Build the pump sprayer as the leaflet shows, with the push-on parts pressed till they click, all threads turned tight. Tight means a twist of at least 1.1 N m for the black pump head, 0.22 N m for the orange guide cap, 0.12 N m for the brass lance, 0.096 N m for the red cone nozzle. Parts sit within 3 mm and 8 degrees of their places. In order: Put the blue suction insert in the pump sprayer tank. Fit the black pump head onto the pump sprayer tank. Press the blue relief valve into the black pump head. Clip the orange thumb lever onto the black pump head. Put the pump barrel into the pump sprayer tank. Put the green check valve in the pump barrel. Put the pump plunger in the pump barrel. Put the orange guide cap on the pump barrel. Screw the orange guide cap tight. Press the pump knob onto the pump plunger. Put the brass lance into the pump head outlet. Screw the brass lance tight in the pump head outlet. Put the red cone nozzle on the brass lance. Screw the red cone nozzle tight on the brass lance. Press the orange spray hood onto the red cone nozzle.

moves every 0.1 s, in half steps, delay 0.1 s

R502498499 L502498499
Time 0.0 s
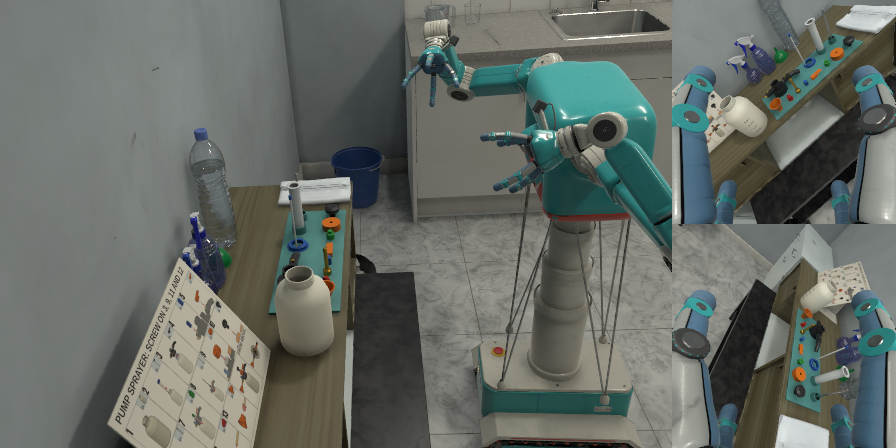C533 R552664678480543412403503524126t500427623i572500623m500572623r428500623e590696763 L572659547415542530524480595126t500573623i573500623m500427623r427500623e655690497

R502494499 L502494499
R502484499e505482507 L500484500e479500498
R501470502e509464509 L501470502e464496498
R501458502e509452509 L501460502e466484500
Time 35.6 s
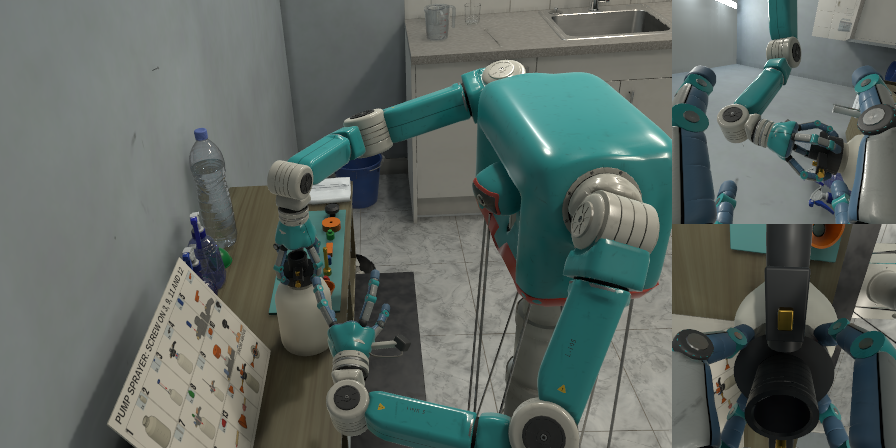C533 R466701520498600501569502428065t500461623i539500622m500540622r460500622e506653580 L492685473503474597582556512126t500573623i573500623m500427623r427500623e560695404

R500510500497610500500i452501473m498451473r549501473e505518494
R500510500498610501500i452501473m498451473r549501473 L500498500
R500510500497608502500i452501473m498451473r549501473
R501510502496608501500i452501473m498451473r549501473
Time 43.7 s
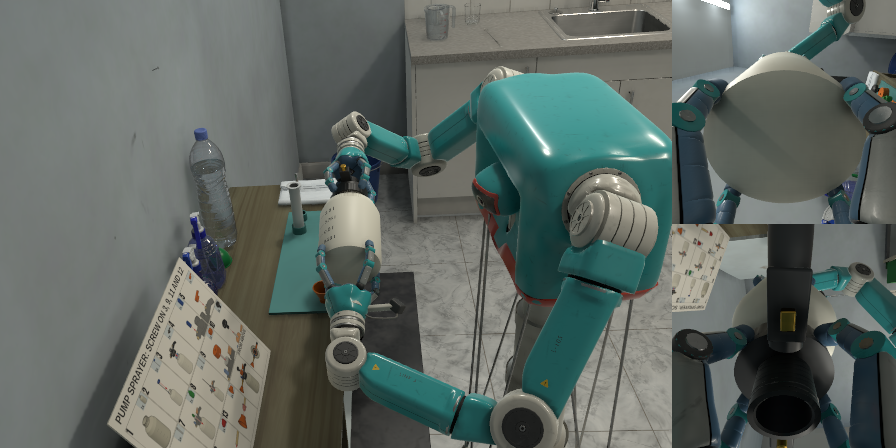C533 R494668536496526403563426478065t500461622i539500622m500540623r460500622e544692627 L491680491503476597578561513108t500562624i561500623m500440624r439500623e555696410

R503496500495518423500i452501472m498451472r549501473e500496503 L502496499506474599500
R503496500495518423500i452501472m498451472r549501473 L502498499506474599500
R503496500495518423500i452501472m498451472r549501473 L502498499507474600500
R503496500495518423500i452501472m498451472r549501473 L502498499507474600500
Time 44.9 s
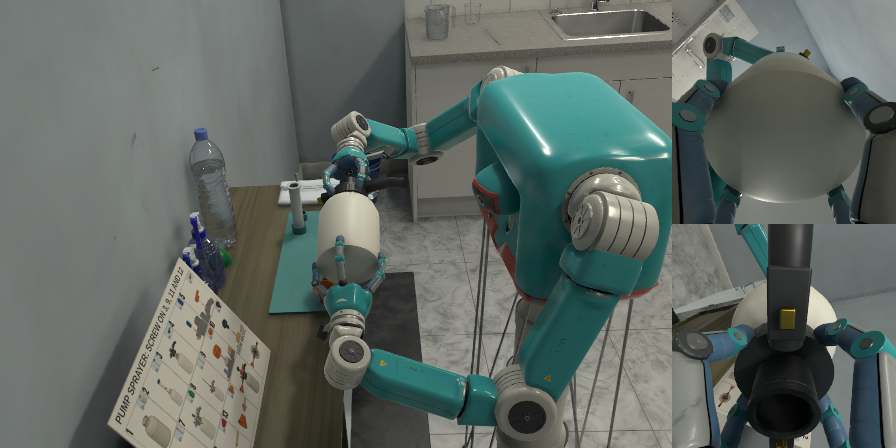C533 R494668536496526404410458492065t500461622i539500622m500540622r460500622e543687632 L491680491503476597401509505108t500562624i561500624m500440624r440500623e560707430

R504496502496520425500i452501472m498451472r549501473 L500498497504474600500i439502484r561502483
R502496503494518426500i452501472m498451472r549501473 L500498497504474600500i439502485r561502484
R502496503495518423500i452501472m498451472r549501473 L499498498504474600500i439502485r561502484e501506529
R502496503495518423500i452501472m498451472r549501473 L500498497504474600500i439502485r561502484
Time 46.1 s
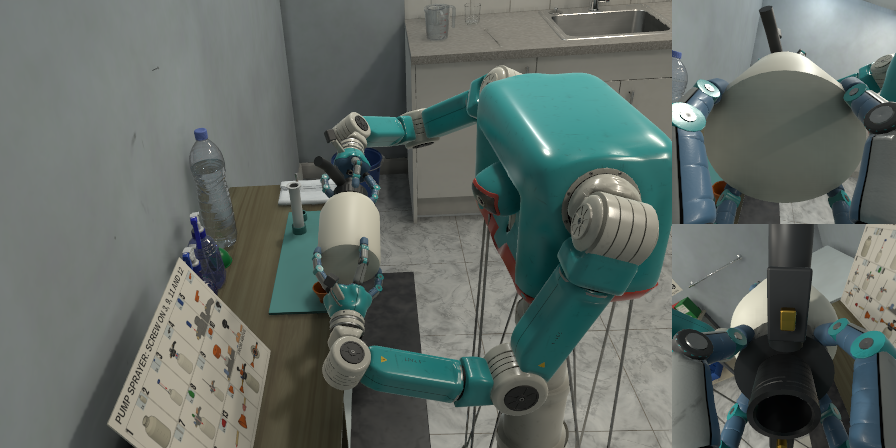C533 R494668536497525403473593525065t500461622i539500622m500540622r460500622e541678639 L491680492504476597555420478108t500562624i561500624m500440624r439500623e560709445

R502496503500502493500i452502472m498451472r549502473 Li439503484r561503483
Ri452502472m498451472r549502473 Li439503484r561503483
Ri452502472m498451472r549502473 L500498497i439503484r561503483
R502496503501502494500i452502472m498451472r549502473 L500498497501492522500i439503484r561503483
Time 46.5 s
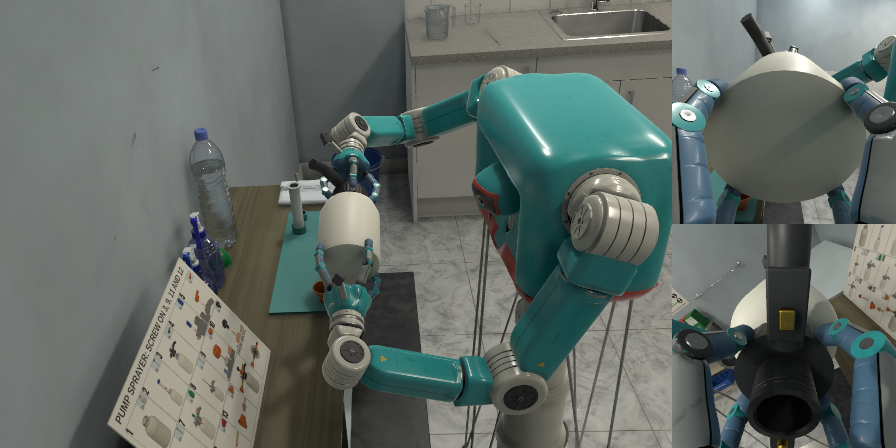C533 R494668535497525403479594525065t500461622i539500622m500540623r460500622e541677639 L491680492504476597562425479108t500562624i561500624m500440624r439500623e559709445

R502496503500502490500i452502472m498451472r549502473 L499498496503484554500i439503484r561503483
R502496503500502490500i452502472m498451472r549502473 L499496496501482558500i439503485r561503484
R502496503500502490500i452502472m498451472r549502473 L499496496500488534500t500459497i439503485r561503484
Ri452502472m498451471r549502473 Li439503485r561503484
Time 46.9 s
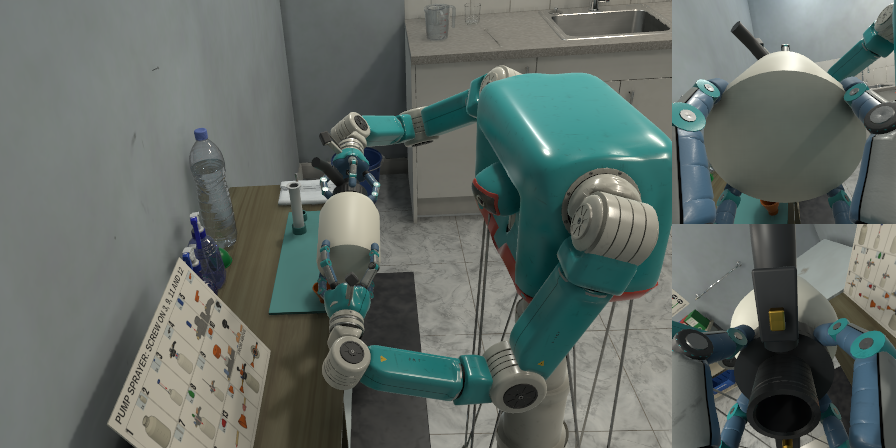C533 R494668535497526403480595526065t500461622i539500622m500540623r460500622e540677639 L491680492504476597581444483108t500562624i561500624m500440624r439500623e559709446

Ri452502472m498451471r549502473 L502496496499494513500i439503485r561503484
Ri452502472m498451471r549502473 Li439503485r561503484
Ri452502472m498451471r549502473 Li439503485r561503484
Ri452502472m498451471r549502473 L499496496t500479502i466502499m500532499r534502499
Ri452502472m498451471r549502473 L499496496498494511500t500499500i500500501m500500501r500500501
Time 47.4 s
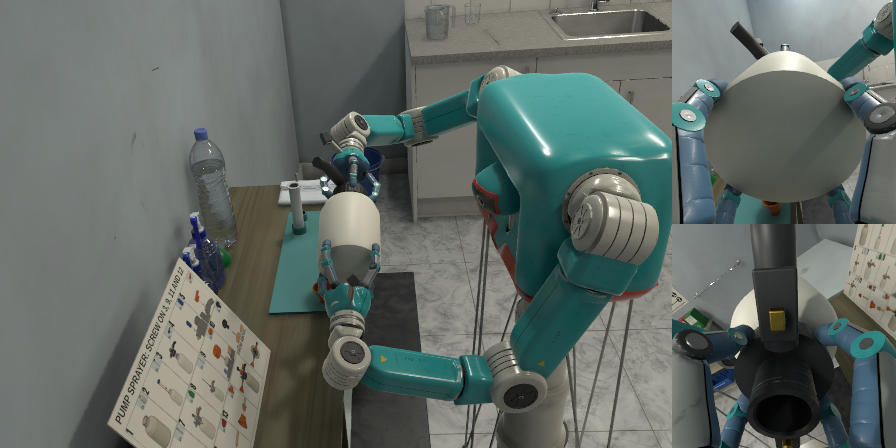C533 R494668535497526403479594526065t500461622i539500622m500540623r460500622e540677639 L491680492504476597581444483108t500562624i561500624m500440624r439500623e560709446

Ri452502472m498451471r549502473 Lt500501500i501500500m500499500r499500500
Ri452502472m498451471r549502473 Lt500502500i503500500m500498500r498500500
Ri452502472m498451472r549502473 Lt500503500i503500500m500498500r498500500
Ri452502473m498451472r550502473 L503496500501498504500t500508499i508500500m500493500r494500500
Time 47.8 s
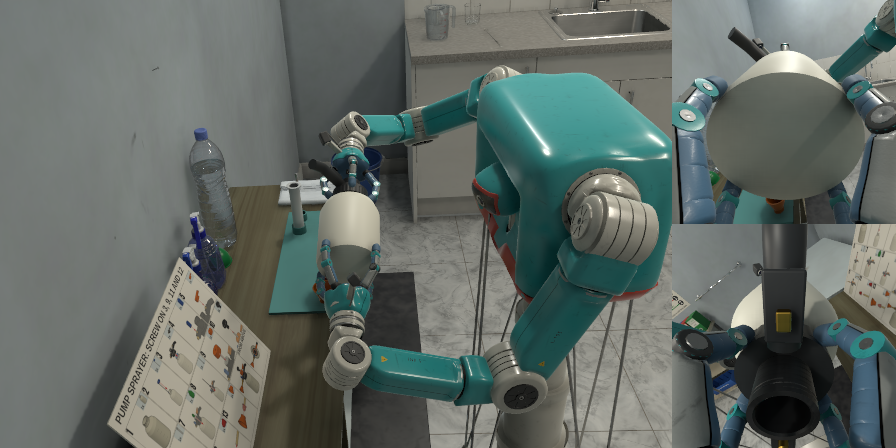C533 R494668536497526403482595526066t500461622i539500622m500540622r460500622e540677639 L491680492503476597582445484114t500565624i563500624m500437624r436500623e560709446

Ri452502473m498451472r549502473 L501500487t500508500i508500500m500491500r491500500e500498500
Ri452502473m498451472r549502473 L501506463r493500500e498498487
R495502496508500504500i452502473m498451472r549502473 L499510442499500498500r497500500e497498471
R488510489522496514500i452502473m498451472r549502473 L496510432497500495500t500499500
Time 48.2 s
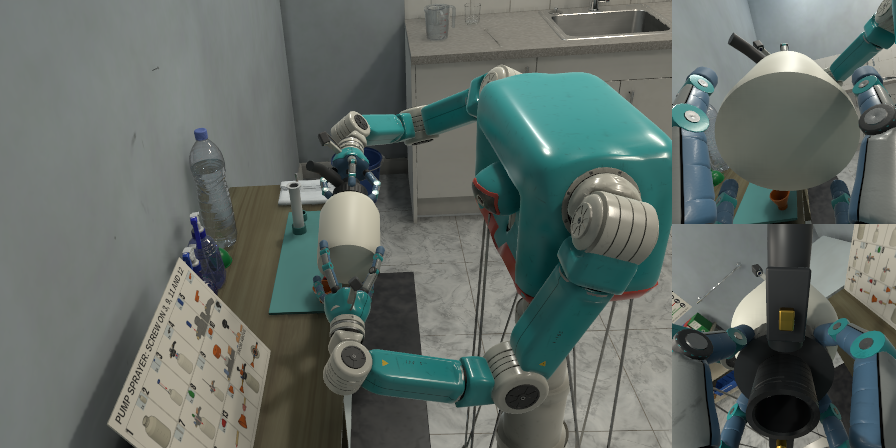C533 R494668536497526403485595526065t500461622i539500622m500540622r460500623e541676640 L491681488502476597584447485126t500573623i572500623m500428623r427500623e560709445

R477518484537488525500i452502473m498451472r549502473 L493506431491502480500r501500500
R469526480549482532500i452502473m498451472r549502473 L491498435480500458500
R467528477553478534500i452502473m498451472r549502473 L488492438476498441500
R467528474555476533500i452502473m498451472r549502473 L486490439474494435500
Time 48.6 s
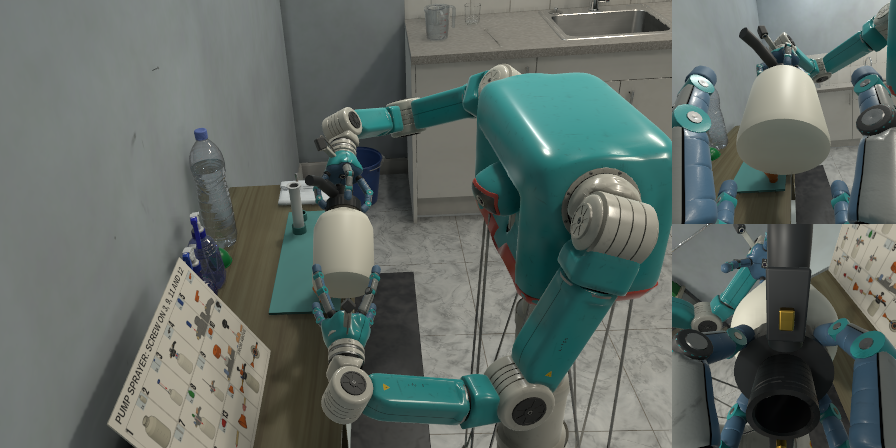C533 R489673533498549413468582547065t500461622i539500622m500540622r460500623e530668636 L489682473499484599574433490126t500572623i572500623m500427623r427500623e559708434

R468528476557472529500i452502472m498451471r549502472 L486488449474490435500e496480442
R467526477557468526500i452502472m498451471r549502472 L488488465477488436500e497482453
R467526477556466524500i452502472m498451471r549502472 L491488480478484434500e499484460
R468528476555464520500i452502473m498451472r549502473 L494490487480482436500
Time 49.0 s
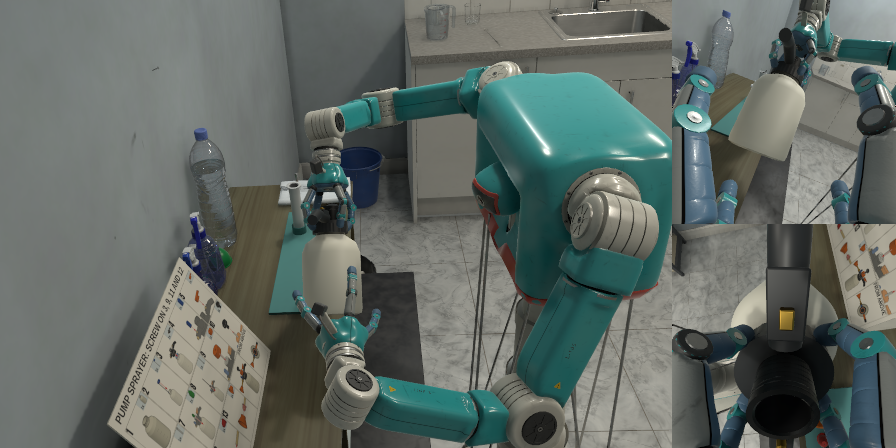C533 R482681528500581441440548565065t500461622i539500622m500540622r460500622e515655622 L486681462489505599533406508126t500572623i572500623m500427624r427500623e558704421

R467532474555460515500i452502473m498451472r549502473 L496490491482478437500
R460536472554460511500i452502472m498451471r549502472 L494490492482474437500
R463536475549464507500i452502472m498451471r549502472 L494490492484470438500
R473534480537472504500i452502472m498451471r549502472 L494490495486468439500
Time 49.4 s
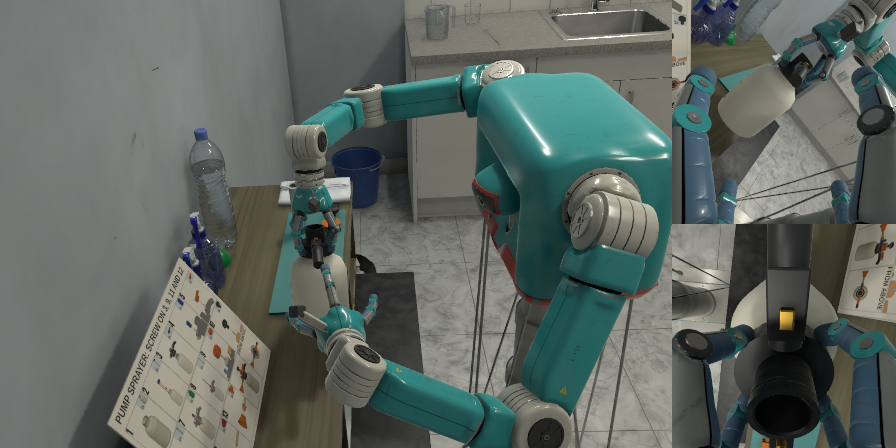C533 R474689524502598479418514556065t500461622i539500622m500540622r460500623e505645600 L484680460480526595484404523126t500572623i572500623m500427624r427500623e558700413

R484534487524482503500i452502472m498451471r549502472 L494490499488464440500e491482480
R494536495i452502472m498451471r549502472 L496490501489462442500
R500532500i452502472m498451471r549502472 L495490503491460445500
R503522500i452502472m498451471r549502472 L496490508491456445500
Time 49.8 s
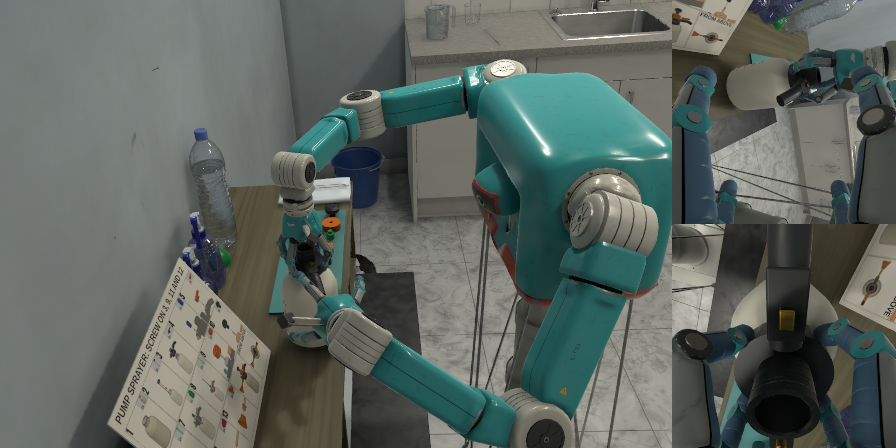C533 R470698521502600499411502545065t500461622i539500622m500540622r460500623e504644585 L482679459472545585439424521126t500572623i572500624m500427624r427500623e556695407

R503514500i452502472m498451471r549502472 L495490511490452448500
R503512500i452502472m498451471r549502472 L495490513493450451500e472482502
R503508500i452502472m498451471r549502472 L497490517495448455500e469484512
R503504500i452502472m498451471r549502472 L498492521495446455500e466484514
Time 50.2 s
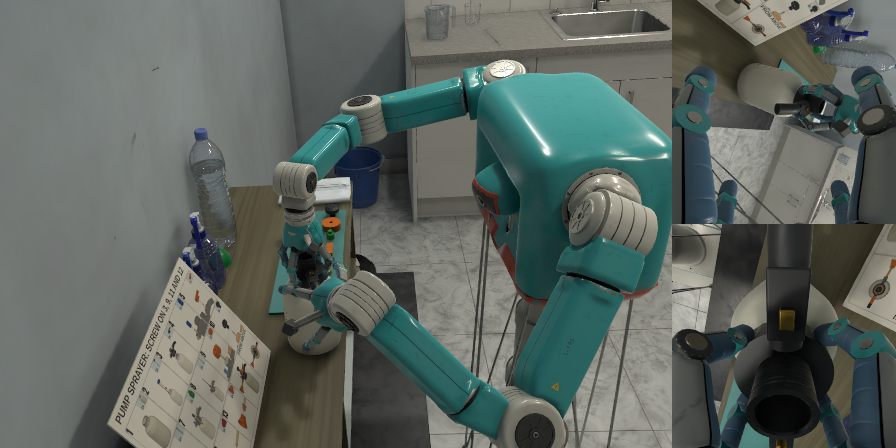C533 R470702521502600498411502545065t500461622i539500622m500540622r460500623e505646585 L480678460466560572414450502126t500572623i572500624m500427624r427500623e551690405

Ri452502472m498451471r549502472 L495492521495444457500e463482516
Ri452502473m498451472r549502473 L494492519495442462500e461480518
Ri452502473m498451472r549502473 L497492519497444468500e465470505
Ri452502473m498451472r549502473 L497494517498450472500e469466497
